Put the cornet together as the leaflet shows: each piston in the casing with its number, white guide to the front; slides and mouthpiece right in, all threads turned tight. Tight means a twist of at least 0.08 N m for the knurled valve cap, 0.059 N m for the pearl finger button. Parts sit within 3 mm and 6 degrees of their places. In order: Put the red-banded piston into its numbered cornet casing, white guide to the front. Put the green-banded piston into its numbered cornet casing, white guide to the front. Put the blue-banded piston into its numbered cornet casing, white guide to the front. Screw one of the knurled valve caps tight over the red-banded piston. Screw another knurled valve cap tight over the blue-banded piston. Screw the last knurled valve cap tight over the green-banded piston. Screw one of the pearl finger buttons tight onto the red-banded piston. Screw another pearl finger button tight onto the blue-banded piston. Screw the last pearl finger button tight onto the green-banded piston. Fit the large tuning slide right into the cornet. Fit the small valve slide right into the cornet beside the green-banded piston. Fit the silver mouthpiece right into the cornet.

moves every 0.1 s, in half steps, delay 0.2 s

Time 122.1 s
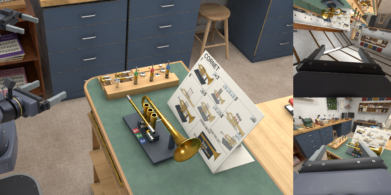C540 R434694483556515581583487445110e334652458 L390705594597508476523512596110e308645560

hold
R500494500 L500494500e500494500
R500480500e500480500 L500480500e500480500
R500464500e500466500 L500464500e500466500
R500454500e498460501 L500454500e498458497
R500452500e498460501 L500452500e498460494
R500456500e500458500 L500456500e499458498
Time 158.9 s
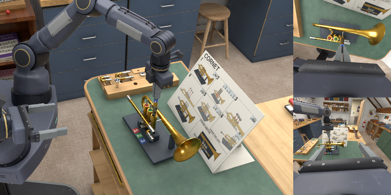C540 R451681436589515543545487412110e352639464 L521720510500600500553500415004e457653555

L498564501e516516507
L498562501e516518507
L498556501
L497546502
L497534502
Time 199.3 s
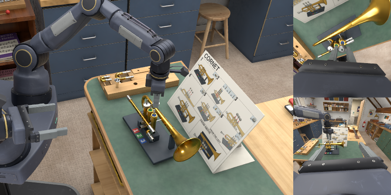C540 R451681436589515543545487412110e352639464 L522730510500600500493500400027e462658559

hold
hold
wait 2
L498500504
hold
hold
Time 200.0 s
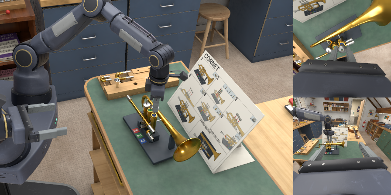C540 R451681436589515543545487412110e351639464 L522734510500600500494500400027e463659560

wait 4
L498502501
L498506501
L498514501
L496518500
L496522500
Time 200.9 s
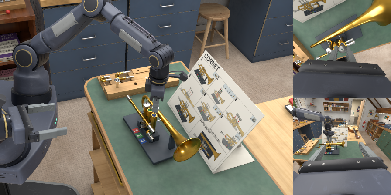C540 R451681436589515543545487412110e351639464 L522735510500600500494500400027e463659560

L496522500
L498520501
L498516501
L498512501
L498506501
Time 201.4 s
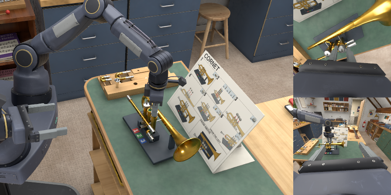C540 R451681436589515543545487412110e351639464 L521740510500600500494500400027e464661560

hold
hold
L497502502500532500500
L497504502500566500500
L497506502500576500500
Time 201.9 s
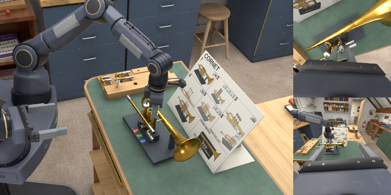C540 R451681436589515543545487412110e352639464 L521742510500600500494500400027e464661560

L498502501500578500500
L498498501500578500500e511516514
L498498501500576500500
L498500501500576500500
L498500501500576500500
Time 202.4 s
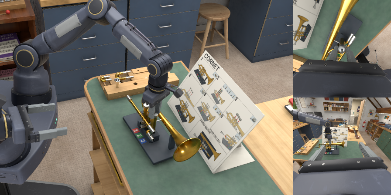C540 R451681436589515543545487412110e352639464 L521743510500600500432500427027e466665563

L498500501500578500500
L498498501500578500500
L498498501500578500500e509518511
L498498501500578500500
L498498501500578500500
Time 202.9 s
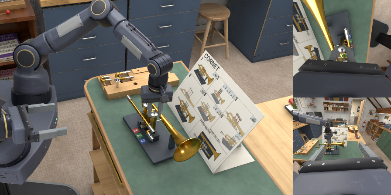C540 R451681436589515543545487412110e352639464 L521743510500600500400500491027e468668566

L498498501500570500500
L498498501500544500500
L498498501500516500500
hold
hold
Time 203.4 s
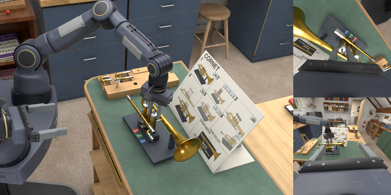C540 R451681436589515543545487412110e351639464 L521743510500600500414500551027e470671568

L498498501500502500510
L498498501500498500507
L498498501500464500500
L498500501500426500500e497492492
L498500501500410500500
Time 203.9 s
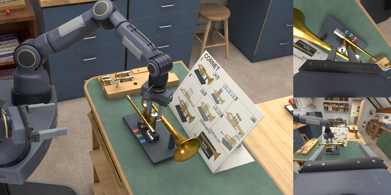C540 R451681436589515543545487412110e351639464 L521743510500600499413500549037e470671568

L498498501500408500500
L497496499500408500500
L497498499500406500500
L498500501500408500500e495490489
L498498501500406500500
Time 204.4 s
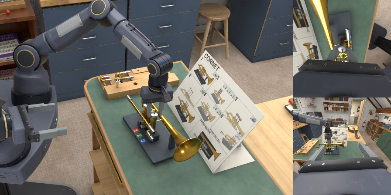C540 R451681436589515543545487412110e351639464 L521743510500600500406500467034e468667565

L498498501500408500500
L498498501500408500500
L498498501500408500500
L497498499500414500483e494492490
L497498499500446500500
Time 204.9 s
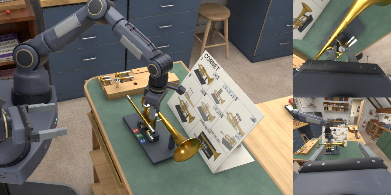C540 R451681436589515543545487412110e351639464 L522743510500600500466500406034e466663561

L498498501500490500500
L498498501500546500500
L498498501500588500500
L497498502500608500500
L497498502500610500500
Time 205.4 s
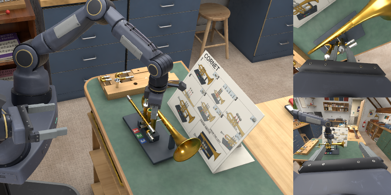C540 R451681436589515543545487412110e351639464 L521743510500600500473500404027e465663560

L497498502500612500500e513520520
L499498503500608500500
L499498503500610500500
L499498503500612500500
L499498503500610500500
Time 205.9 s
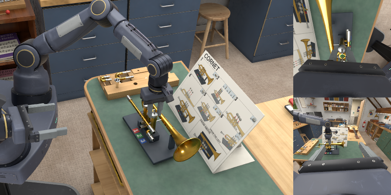C540 R451681436589515543545487412110e351639464 L521743510500600500403500475027e468667565

L499498503500602500510e511522514
L499498503500568500507
L499498503500518500500
L498498501500468500500
L497498499500426500500
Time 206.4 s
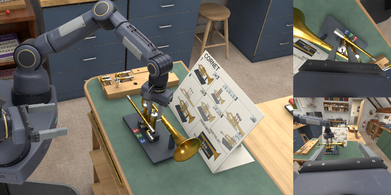C540 R451681436589515543545487412110e352639464 L522743511500600500415500553037e470672568

L497498499500410500500
L497500499500406500500
L498498501500406500500
L498498501500408500500e495490492
L498498501500408500500
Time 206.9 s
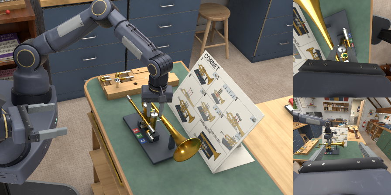C540 R451681436589515543545487412110e352639464 L521743510500600500401500483034e468668566

L497500499500408500500
L498498501500408500500
L498498501500406500500
L498498501500408500500
L497498499500414500483e494490490
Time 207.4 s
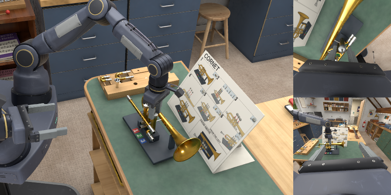C540 R451681436589515543545487412110e352639464 L521743511500600500450500413034e466664562

L498498501500448500500
L497498502500492500500
L498498501500546500500
L497498502500590500500
L497498502499608498500
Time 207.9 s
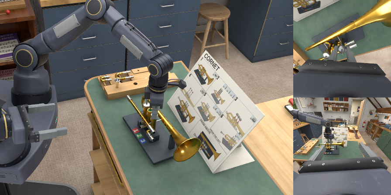C540 R451681436589515543545487412110e352639464 L521743510500600500491500400027e465662560

L497498502500610500500e510520520
L497498502500610500500
L498498504500612500500
L499498503500608500500
L499498503500608500500
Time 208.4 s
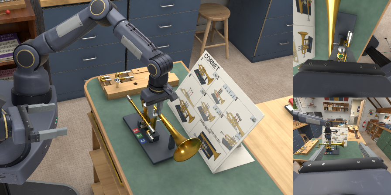C540 R451681436589515543545487412110e351639464 L521743510500600499410500456027e467666564

L499498503500610500500e512524516
L499498503500604500510
L499498503500564500507
L499498503500522500500
L499498503501466497500
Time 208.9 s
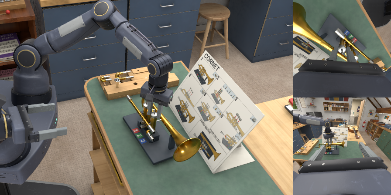C540 R451681436589515543545487412110e351639464 L521743510499600500413500549027e470671568

L499498503502426499500
L497498499500410500500
L497500499500406500500e495488492
L497498499500406500500
L498498501500406500500
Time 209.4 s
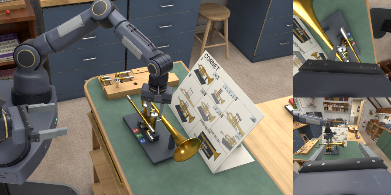C540 R451681436589515543545487412110e352639464 L521743510500600500400500502034e469669567

L498498501500408500500
L498498501500408500500
L498498501499406498500e494490490
L497498499499408498500
L498500501500410500500
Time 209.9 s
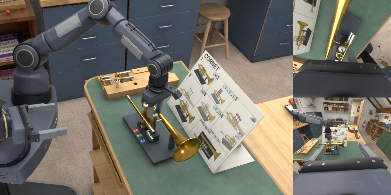C540 R451681436589515543545487412110e352639464 L522743510500600500436500423034e467665563

L498498501500412500483
L498498501500446500500
L497498502500490500500
L498498501500546500500
L498498501500588500500
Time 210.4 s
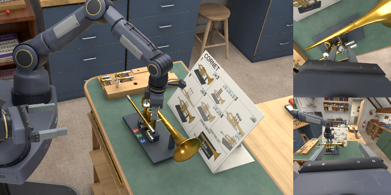C540 R451681436589515543545487412110e351639464 L521743510500600500496500400028e465662560

L498498501500608500500e513520520
L498498501500610500500
L498498501500610500500
L499498503500608500500
L499498503500610500500
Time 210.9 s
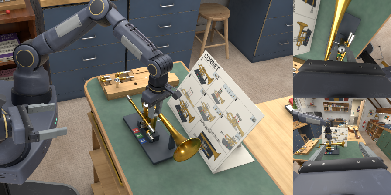C540 R451681436589515543545487412110e351639464 L521743510500600500422500437027e467665563

L499498503500610500500e511522517
L499498503500610500500
L499498503500604500500
L499498503500564500500
L499498503500522500500
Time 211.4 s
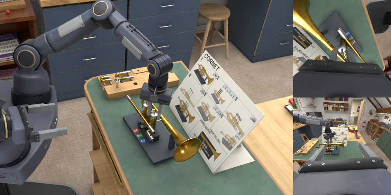C540 R451681436589515543545487412110e351639464 L521743510500600500407500536027e469670567

hold
hold
L499498503502500499510
L499498503502496499507
L499498503500462500500
L499498503500426500500e495490496
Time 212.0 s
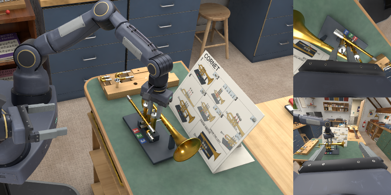C540 R451681436589515543545487412110e352639464 L521743510500600500415500553027e470671568

L499498503502410499500
L498498501500404500500
L497498499500406500500
L497498499500406500500
L498500501500408500500e494490490
